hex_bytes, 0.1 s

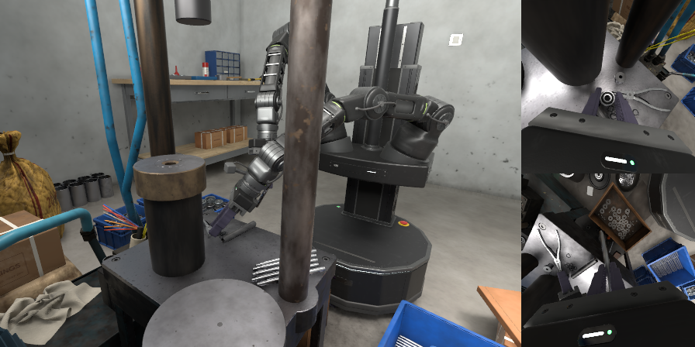R 24 313 837, 0 96 -29, 92 11 37, 11. L -121 392 697, -61 79 -3, -5 0 100, 31. Camera 432, 0 31 95, 100 -2 0

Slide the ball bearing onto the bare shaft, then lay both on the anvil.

800800800800800800FFF83781A7177E682A7D2FCA
